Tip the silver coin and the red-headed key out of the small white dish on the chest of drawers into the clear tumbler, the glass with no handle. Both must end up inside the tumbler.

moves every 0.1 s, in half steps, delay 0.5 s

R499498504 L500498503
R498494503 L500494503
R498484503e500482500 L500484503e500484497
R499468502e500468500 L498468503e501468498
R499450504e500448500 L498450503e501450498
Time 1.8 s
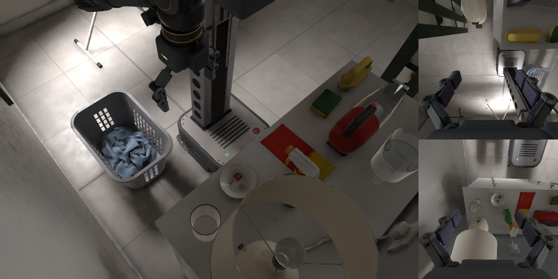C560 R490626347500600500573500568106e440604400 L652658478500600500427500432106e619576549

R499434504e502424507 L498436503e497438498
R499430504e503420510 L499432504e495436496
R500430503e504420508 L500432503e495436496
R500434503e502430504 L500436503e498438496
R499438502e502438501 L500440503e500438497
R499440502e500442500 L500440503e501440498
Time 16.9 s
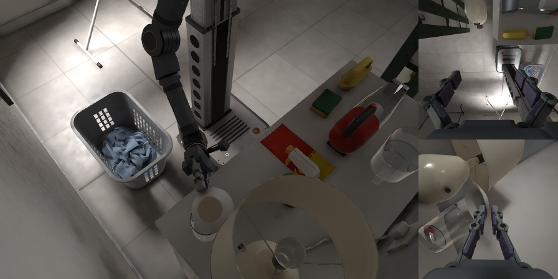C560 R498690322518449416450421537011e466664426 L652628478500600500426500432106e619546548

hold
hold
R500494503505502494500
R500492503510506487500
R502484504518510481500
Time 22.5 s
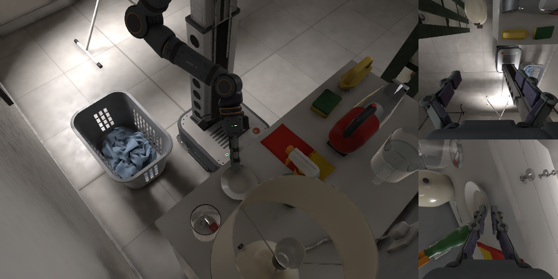C560 R521714353512569429489572568011e452659443 L652628478500600500426500432106e619545548

R497500500
hold
hold
R497500500502502501513
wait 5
R498496503
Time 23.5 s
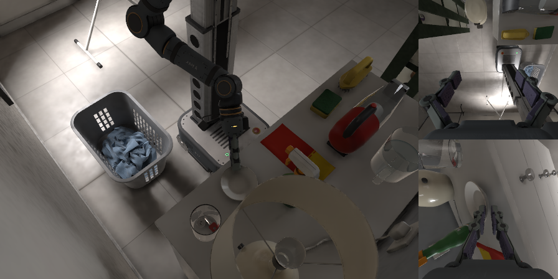C560 R521714353511569428489572568012e452659443 L652628479500600500426500432106e619545548

R496490515
R493482528500500500525
R491464547
R489446560500500500540
R487424571498500499540
R487412574500500500540
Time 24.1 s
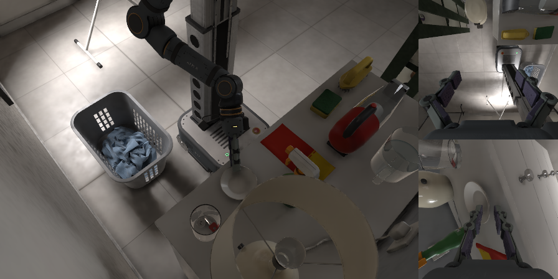C560 R521714353511569429489572569025e452659443 L652628478500600500426500432106e619546548

R488412570500500500540
R489420560500500500540
R491436547500500500534
R494454533
R495472519
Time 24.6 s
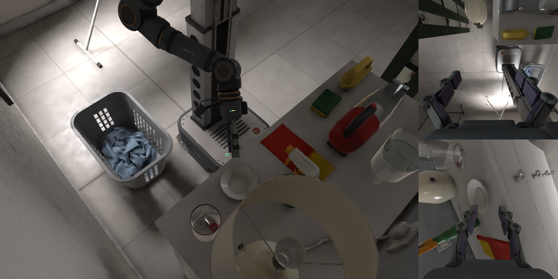C560 R519704364511569429490572568058e444653447 L652628478500600500426500432106e619545548

hold
R498494503
hold
hold
hold
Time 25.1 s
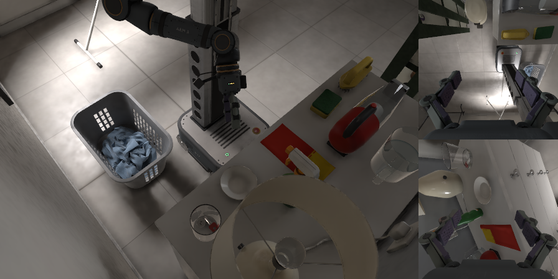C560 R518692373511569429489572568106e437646447 L652628478500600500426500432106e619545548

hold
hold
hold
hold
hold
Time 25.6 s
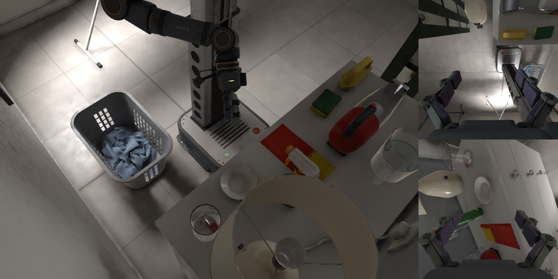C560 R518691374511569429489572568106e437645446 L652628478500600500426500432106e619545548

hold
hold
hold
hold
hold
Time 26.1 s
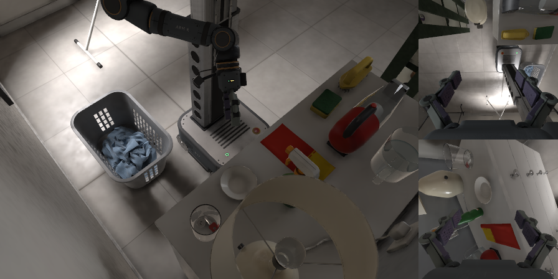C560 R518691374511569429489572568106e437645446 L652628478500600500426500432106e619545548

done
